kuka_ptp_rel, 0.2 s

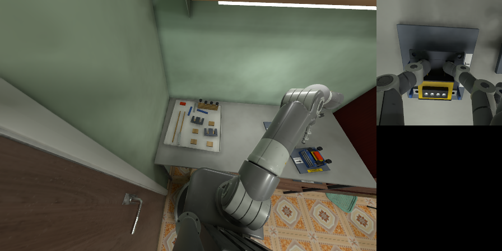R joints 20 66 -36 61 15 75 92, 629 -429 73, 0 0 -100, -98 -21 0, 20, tips 0 -27 176, 30 116 164, 0 17 178, -30 115 165. Torso joints 830. Base. Camera 7 173 835, 52 13 -85, 24 -97 0

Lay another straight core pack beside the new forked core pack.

GRIP(21.3)
SET_index({index_x 0.0, index_y 3.9, index_z -2.7})
SET_middle({middle_x 0.0, middle_y 3.6, middle_z -0.2})
SET_ring({ring_x 0.0, ring_y 1.7, ring_z -1.2})
